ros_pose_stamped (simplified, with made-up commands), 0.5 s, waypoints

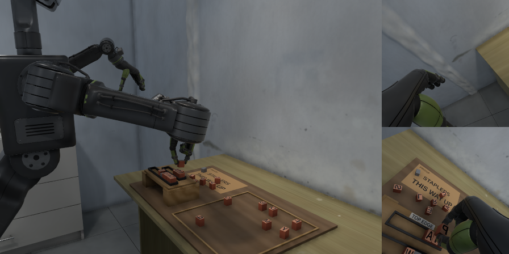R 452 -66 130, -9 2 -100, 99 -6 -10, 7, tips 15 32 124, 15 64 125, 7 45 63, -10 42 56, -22 41 51. L 462 420 354, -1 0 -100, -100 -9 1, 96, tips 15 12 123, 21 -106 124, 4 -106 125, -13 -107 122, -28 -104 102. Base. Camera -33 -952 462, 50 84 -20, 86 -52 -1
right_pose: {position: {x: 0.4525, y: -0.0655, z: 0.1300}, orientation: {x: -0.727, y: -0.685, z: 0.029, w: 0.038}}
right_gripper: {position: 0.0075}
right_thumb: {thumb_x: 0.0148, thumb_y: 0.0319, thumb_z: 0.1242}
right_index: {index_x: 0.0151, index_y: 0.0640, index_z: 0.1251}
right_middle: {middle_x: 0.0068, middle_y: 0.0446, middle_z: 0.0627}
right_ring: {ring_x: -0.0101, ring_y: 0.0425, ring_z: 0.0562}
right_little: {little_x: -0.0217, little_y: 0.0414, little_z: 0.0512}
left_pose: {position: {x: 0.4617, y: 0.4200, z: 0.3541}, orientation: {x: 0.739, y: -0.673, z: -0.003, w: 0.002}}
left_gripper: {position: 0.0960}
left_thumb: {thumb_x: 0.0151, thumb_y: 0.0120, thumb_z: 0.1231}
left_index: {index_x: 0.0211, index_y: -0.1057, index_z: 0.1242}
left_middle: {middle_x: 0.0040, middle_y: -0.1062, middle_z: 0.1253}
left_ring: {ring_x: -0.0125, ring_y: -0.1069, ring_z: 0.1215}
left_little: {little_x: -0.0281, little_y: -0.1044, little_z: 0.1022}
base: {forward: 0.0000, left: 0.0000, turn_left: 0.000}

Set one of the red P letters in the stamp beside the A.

right_pose: {position: {x: 0.4405, y: -0.0350, z: 0.1220}, orientation: {x: -0.697, y: -0.715, z: 0.036, w: 0.045}}
right_gripper: {position: 0.0000}
right_thumb: {thumb_x: 0.0161, thumb_y: 0.0405, thumb_z: 0.1221}
right_index: {index_x: 0.0167, index_y: 0.0553, index_z: 0.1222}
right_middle: {middle_x: 0.0068, middle_y: 0.0447, middle_z: 0.0627}
right_ring: {ring_x: -0.0105, ring_y: 0.0420, ring_z: 0.0567}
right_little: {little_x: -0.0210, little_y: 0.0406, little_z: 0.0518}
left_pose: {position: {x: 0.4618, y: 0.4194, z: 0.3543}, orientation: {x: 0.738, y: -0.675, z: -0.004, w: 0.001}}
base: {forward: -0.0009, left: -0.0007, turn_left: 0.000}
